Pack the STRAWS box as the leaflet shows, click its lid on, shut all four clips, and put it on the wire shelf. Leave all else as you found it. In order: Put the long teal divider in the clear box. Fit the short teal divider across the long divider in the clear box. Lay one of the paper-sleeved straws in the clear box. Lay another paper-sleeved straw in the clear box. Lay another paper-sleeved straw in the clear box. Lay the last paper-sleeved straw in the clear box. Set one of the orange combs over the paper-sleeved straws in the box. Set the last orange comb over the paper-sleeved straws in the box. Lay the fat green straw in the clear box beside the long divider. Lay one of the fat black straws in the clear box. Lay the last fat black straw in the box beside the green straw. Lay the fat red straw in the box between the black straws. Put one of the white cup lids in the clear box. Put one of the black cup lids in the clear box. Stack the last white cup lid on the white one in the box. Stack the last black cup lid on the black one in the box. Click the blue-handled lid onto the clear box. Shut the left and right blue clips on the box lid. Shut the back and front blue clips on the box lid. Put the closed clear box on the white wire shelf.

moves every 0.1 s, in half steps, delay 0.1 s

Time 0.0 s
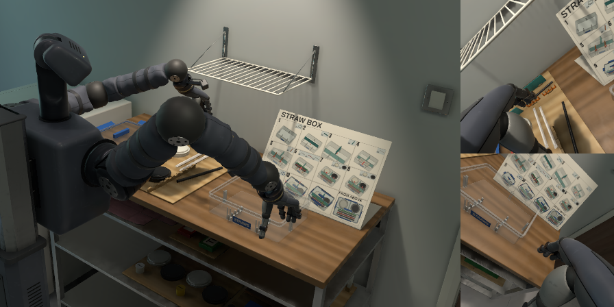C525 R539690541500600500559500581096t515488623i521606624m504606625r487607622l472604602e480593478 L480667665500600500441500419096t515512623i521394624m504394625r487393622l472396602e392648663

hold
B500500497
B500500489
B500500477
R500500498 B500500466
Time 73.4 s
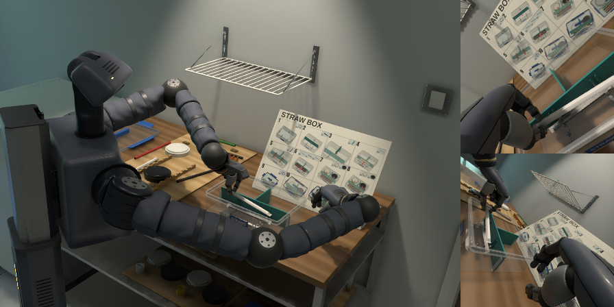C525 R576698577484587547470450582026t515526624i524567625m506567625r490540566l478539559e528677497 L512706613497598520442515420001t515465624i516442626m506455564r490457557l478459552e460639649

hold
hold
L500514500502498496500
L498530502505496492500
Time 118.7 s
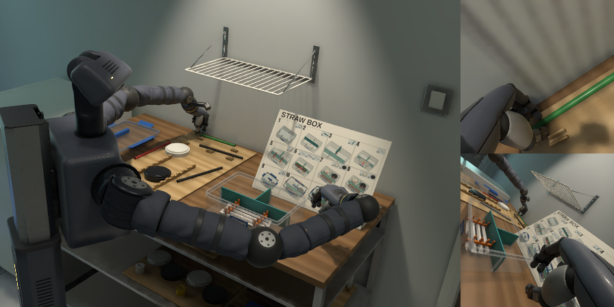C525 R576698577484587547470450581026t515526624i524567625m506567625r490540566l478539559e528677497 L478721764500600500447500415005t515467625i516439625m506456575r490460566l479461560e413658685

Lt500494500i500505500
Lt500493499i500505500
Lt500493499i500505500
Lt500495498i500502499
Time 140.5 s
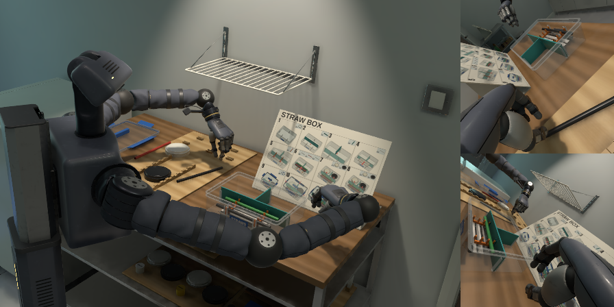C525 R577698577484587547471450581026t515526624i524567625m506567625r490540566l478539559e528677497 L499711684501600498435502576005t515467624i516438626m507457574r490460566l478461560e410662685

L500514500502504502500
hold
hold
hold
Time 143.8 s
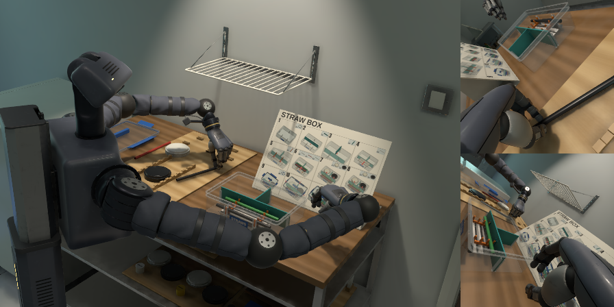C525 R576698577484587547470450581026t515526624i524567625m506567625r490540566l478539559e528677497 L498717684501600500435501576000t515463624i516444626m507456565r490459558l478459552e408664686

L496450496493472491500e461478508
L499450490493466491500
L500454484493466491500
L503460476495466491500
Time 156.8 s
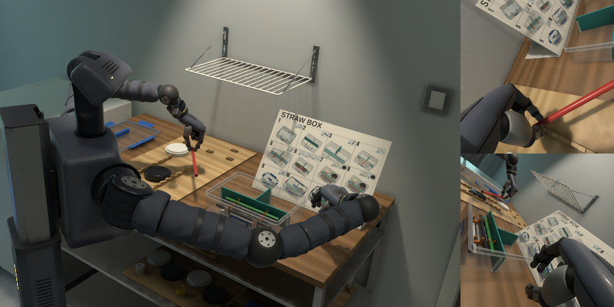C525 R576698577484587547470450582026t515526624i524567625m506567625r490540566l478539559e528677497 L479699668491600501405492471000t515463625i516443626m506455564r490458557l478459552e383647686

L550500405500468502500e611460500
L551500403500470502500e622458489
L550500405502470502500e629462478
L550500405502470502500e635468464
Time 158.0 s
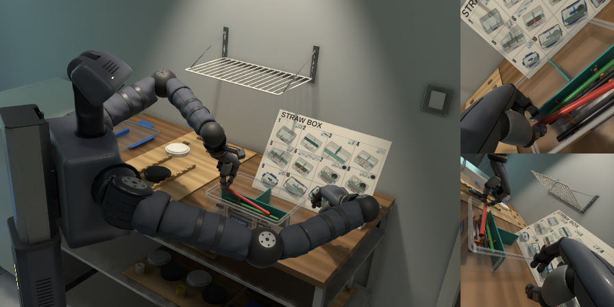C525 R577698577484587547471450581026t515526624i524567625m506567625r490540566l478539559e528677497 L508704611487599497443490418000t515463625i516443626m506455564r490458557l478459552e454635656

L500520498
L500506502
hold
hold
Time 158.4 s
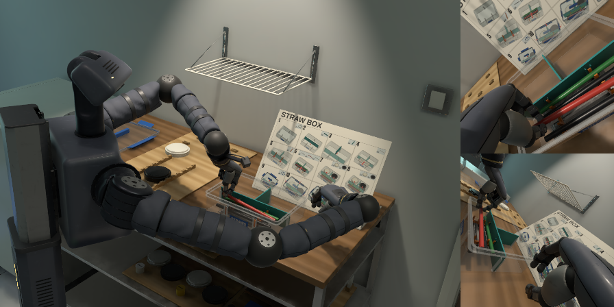C525 R576698577484587547470450581026t515526624i524567625m506567625r490540566l478539559e528677497 L508706611487599497444490418000t515463624i516443626m506455564r490458557l478459552e455637656

L498508502496498502500
L496516502494494501500
L498522502496494504500
L498522502497494506500
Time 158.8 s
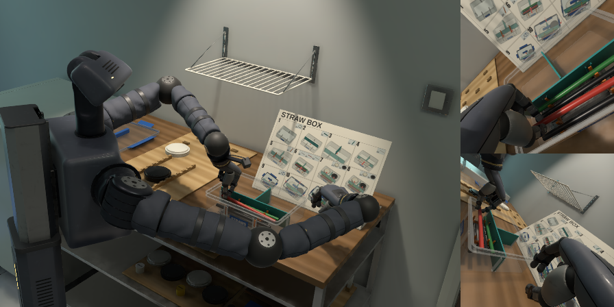C525 R576698577484587547470450581026t515526624i524567625m506567625r490540566l478539559e528677497 L508710611486599493447486416000t515463624i517443626m506455564r490458557l478459552e455639657

L500518500499496506500
L500512500502500504500
L500506500
L500502500502500500500t501493498i500506498
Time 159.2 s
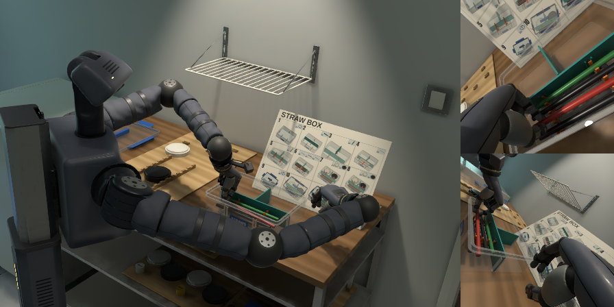C525 R576698577484587547470450581026t515526624i524567625m506567625r490540566l478539559e528677497 L508712611483598493449485415000t515463624i516443626m506455564r490458557l478459552e456641656

Lt500498499i500502499
Lt500501500i500499500
Lt500502500i500498500
Lt500503500i500497500
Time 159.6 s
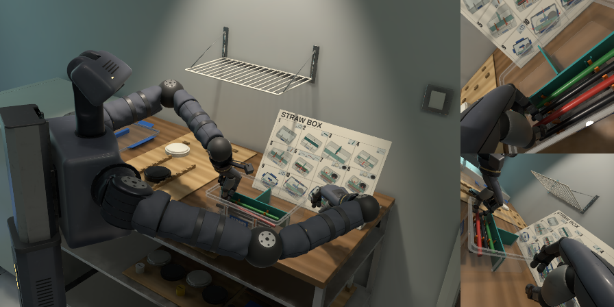C525 R576698577484587547471450581026t515526624i524567625m506567625r490540566l478539559e528677497 L508713611483598494449486415001t515464625i516442626m506455564r490458557l478459552e456641655

Lt501504500i500496500
Lt500504500i499496500m500499503r500501504l500500502
Lm500501507l500501503
Lm500500505r500501503
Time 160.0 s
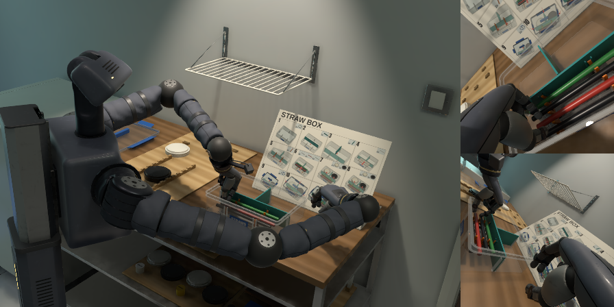C525 R576698577484587547470450581026t515526624i524567625m506567625r490540566l478539559e528677497 L508713611483598494449486415008t515469625i515437626m506456569r490459561l478460555e456641655

Lr500500502l501502503
Lm500500502r500500502l501501503
Lm500500502l501501503
Lr500500502
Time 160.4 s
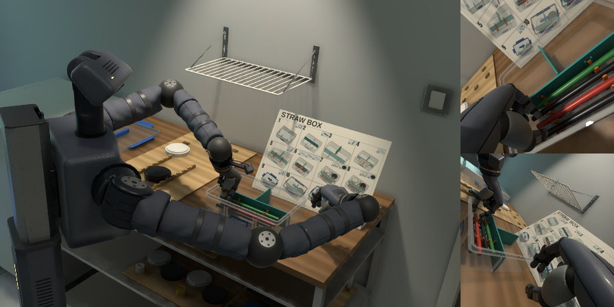C525 R576698577484587547470450581026t515526624i524567625m506567625r490540566l478539559e528677497 L508713611483598494449486415008t515469625i515437626m506456571r490459563l479461558e456641655

Lm500500502r500500502l500500502
hold
L500496500m500500502r500500502
L502486500r500501501
L504474500m500501501r500501501
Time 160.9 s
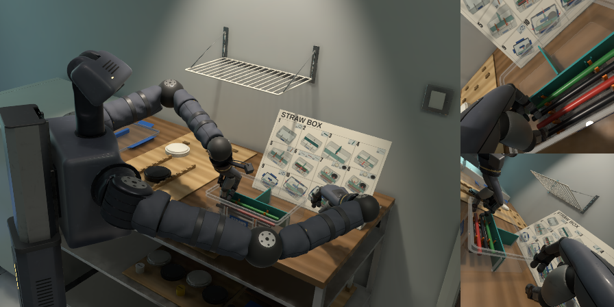C525 R576698577484587547470450581026t515526624i524567625m506567625r490540566l478539559e528677497 L508711611483598494449486415008t515469625i515437626m507456573r490459565l479461559e456640655

L502462500
L498454504500502502500t500503500i500497500
L490452521498512500500t500512500i500489500e469470523
L480458540498524498500t500520500i500481500e449472543
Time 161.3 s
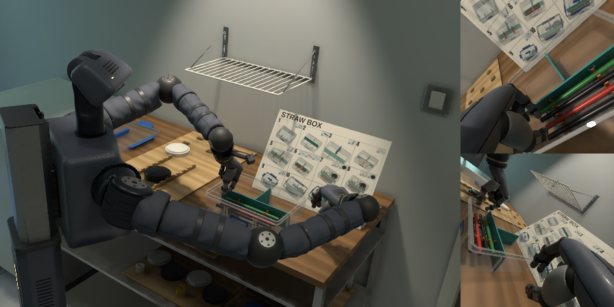C525 R577698577484587547471450581026t515526624i524567625m506567625r490540566l478539559e528677497 L507701614482598494444485419017t515475625i515431626m507457574r490460566l479461559e453635657

L474474552498532498500t500525500i500475500e438488556
L472488557496534498500t500526500i500473499e429500561
L469496563496536498500t500522499i500479498e417504563
L464498569498536496500t500517498i500484497
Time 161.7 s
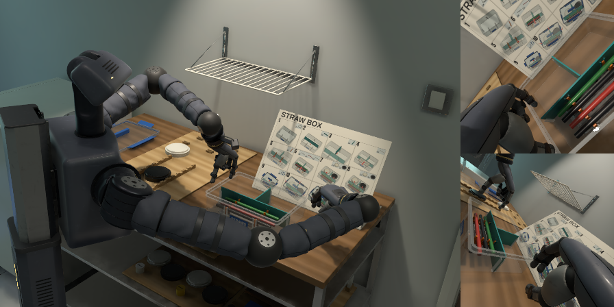C525 R576698577484587547471450581026t515526624i524567625m506567625r490540566l478539559e528677497 L501698625483598496426485434058t515503625i515402625m507457574r490460566l479461559e437634670

L462498574498536496500i500492498
L462498576496536498500
L462500576496536498500
L464500577498536496500
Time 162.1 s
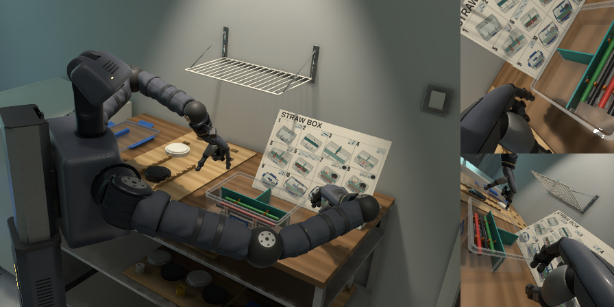C525 R576698577484587547470450581026t515526624i524567625m506567625r490540566l478539559e528677497 L493698642485599499411486457071t515512623i515394623m507457574r490460566l479461559e415639682

L464500577498536496500e397524523
L462500576498536498500e400520515
L462498576498536498500
L462500576496536498500
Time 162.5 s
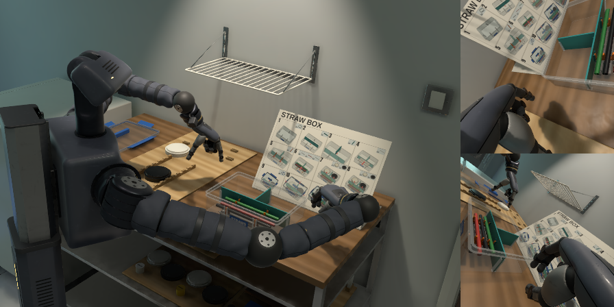C525 R576698577484587547470450581026t515526624i524567625m506567625r490540566l478539559e528677497 L486698659487599501402488483071t515512623i515394623m507457574r490460566l479461559e393645686

L462500576496538498500
L462500576498538496500
L462500576498536496500
L462500576498536498500
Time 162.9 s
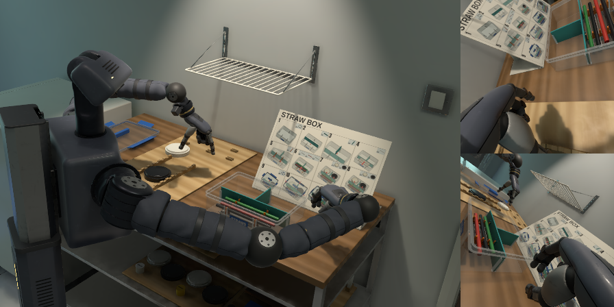C525 R576698577484587547470450581026t515526624i524567625m506567625r490540566l478539559e528677497 L477698676490600502401490511071t515512623i515394623m507457574r490460566l479461559e379650686

L462500576498538498500
L464500577498538498500
L464498577498536498500
L462500576498536498500
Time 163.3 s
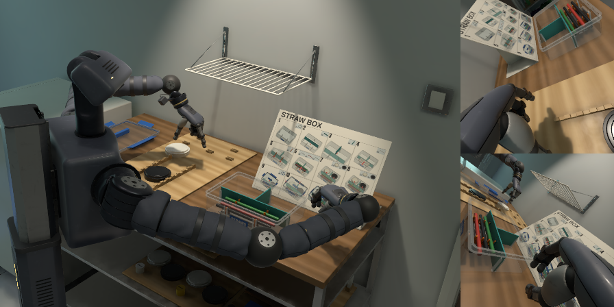C525 R576698577484587547470450581026t515526624i524567625m506567625r490540566l478539559e528677497 L469698693493600502408493538071t515512623i515394623m507457574r490460566l479461559e375653685

L462500576498538496500e510496501
L464502575498538496500
L466506569498536498500
L470518559498536498500
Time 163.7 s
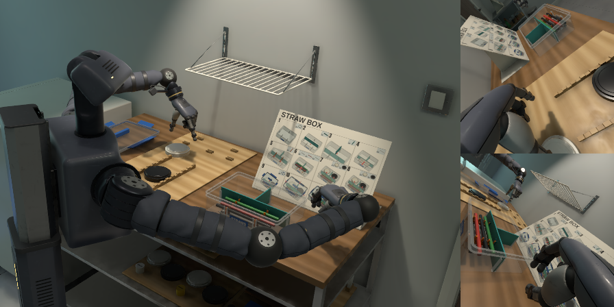C525 R576698577484587547470450581026t515526624i524567625m506567625r490540566l478539559e528677497 L461699709496600501421496562071t515512623i515394623m507457574r490460566l479461559e380653686

L477528550498538498500
L479538542500536498500
L485548531500534498500
L490554519498530498500
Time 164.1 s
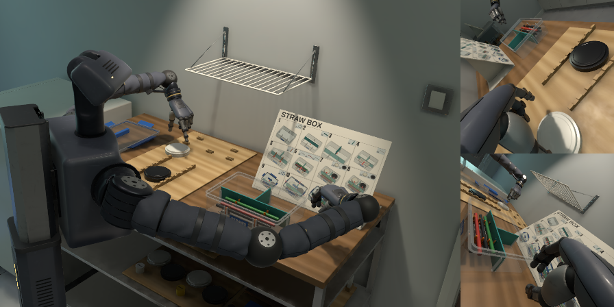C525 R576698577484587547470450582026t515526624i524567625m506567625r490540566l478539559e528677497 L457707719499600501441499581071t515512623i515394623m507457574r490460566l479461559e390655687

L497546510498520500500
L500534502500510500500
L500518500502504500500
hold
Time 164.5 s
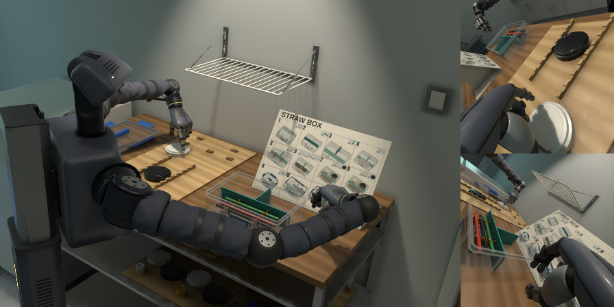C525 R576698577484587547471450582026t515526624i524567625m506567625r490540566l478539559e528677497 L457714720500600500449500586071t515512623i515394623m507457574r490460566l479461559e395658687

hold
L500500500
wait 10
L500502500
L500512500
L500524500500502498500e506502503
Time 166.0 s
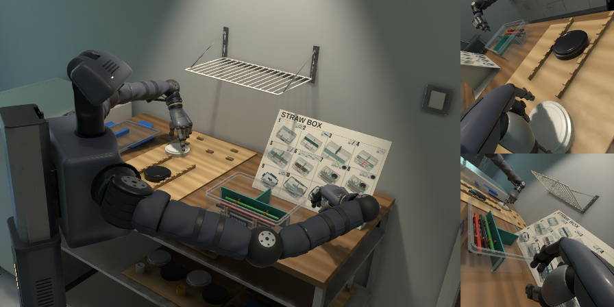C525 R576698577484587547470450581026t515526624i524567625m506567625r490540566l478539559e528677497 L457716720499600500449499586071t515512623i515394623m507457574r490460566l479461559e395659687

L500528500
L502522500
L500512500
hold
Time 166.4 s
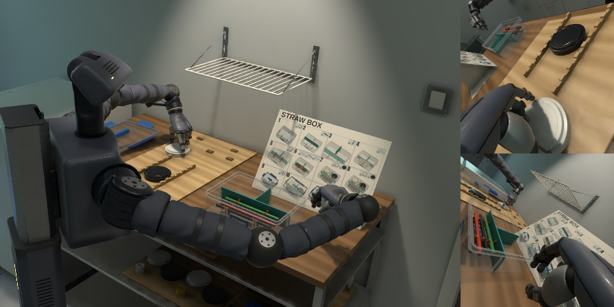C525 R576698577484587547470450581026t515526624i524567625m506567625r490540566l478539559e528677497 L457720720500600500450500587071t515512623i515394623m507457574r490460566l479461559e396660687

hold
Lt500491501i500510502
Li500512502
Lt500492501
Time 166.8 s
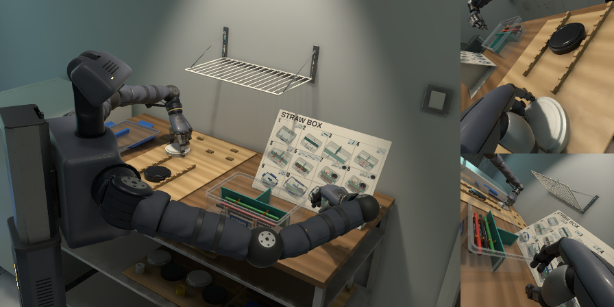C525 R576698577484587547470450581026t515526624i524567625m506567625r490540566l478539559e528677497 L457720720500600500450500587066t515509623i515399624m507457574r490460566l479461559e396660687

Lt500494502i500506502r500500499
Li500507502m500500498r500500498l500499498
Lm500500497r500500497
Ll501500498
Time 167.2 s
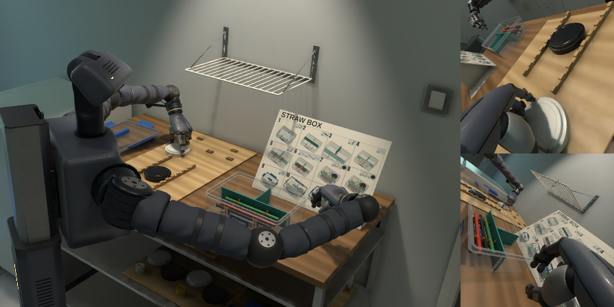C525 R576698577484587547470450581026t515526624i524567625m506567625r490540566l478539559e528677497 L457720720500600500450500587067t515510624i515400625m507457572r490460564l478461558e396660687

Li500505501m500500497r500499498l501500498
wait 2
L500498500
L500496500
L500492500
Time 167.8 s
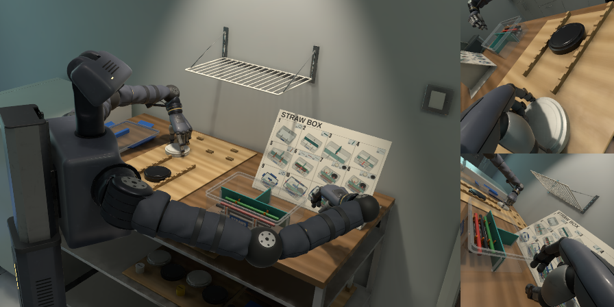C525 R576698577484587547470450581026t515526624i524567625m506567625r490540566l478539559e528677497 L457720720500600500450500587066t515509624i515399624m507457569r490459562l479461556e396659687

L500486500
L500472498
L501456494
L506438481
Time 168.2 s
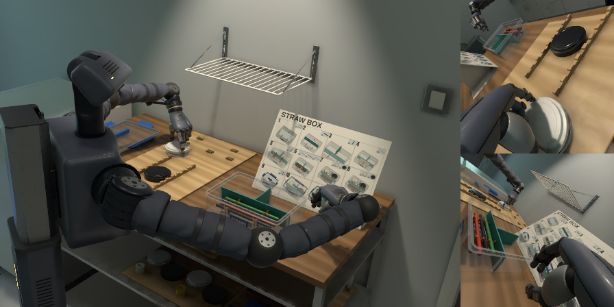C525 R576698577484587547470450581026t515526624i524567625m506567625r490540566l478539559e528677497 L457715720500600500450500587066t515509624i515399624m507457569r490459562l479461556e394657687

L514428461
L523438438
L529460419e466480496
L534482407
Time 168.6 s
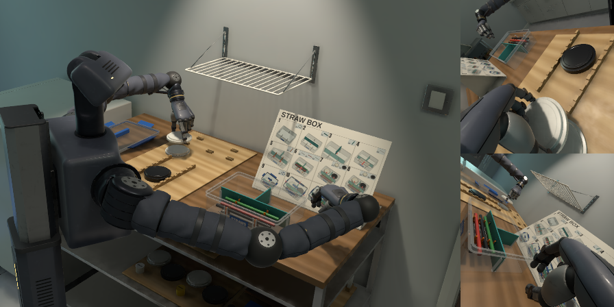C525 R576698577484587547470450581026t515526624i524567625m506567625r490540566l478539559e528677497 L461702709500600501450499587066t515509624i515399624m507457569r490459562l479461556e388653687

L537494403
L537500403
L537500403
L540500406
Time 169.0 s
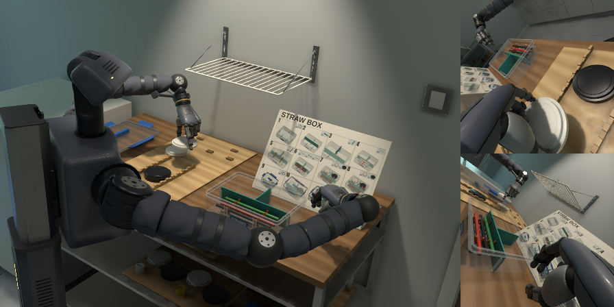C525 R576698577484587547470450581026t515526624i524567625m506567625r490540566l478539559e528677497 L468701688500600501450499587066t515509624i515399624m507457569r490459562l479461556e385653687

L544500406e522494502
L548500409e532488501
L554500411e544488501
L559500418
